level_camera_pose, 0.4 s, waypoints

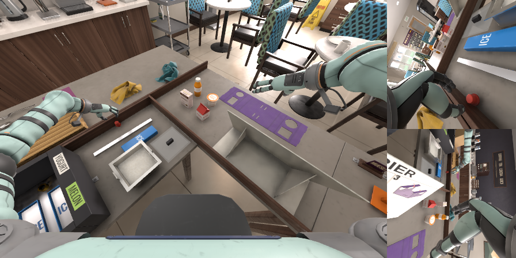R 260 293 349, 12 82 56, -98 0 21, 81, tips 13 -10 103, 18 89 104, 3 90 105. L -437 530 434, -10 98 19, -86 1 -50, 38, tips 13 -14 104, 20 -65 105, 5 -65 105. Base. Head 0 50. Camera 607, 0 83 56, 100 0 0
R565573337512582556402500521081t500500500i500500500m500500500 L391633359490598519414501450038t500500500i500500500m500500500 B500500500 E500500

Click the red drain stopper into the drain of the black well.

L391647359490598518414500450038t499500500
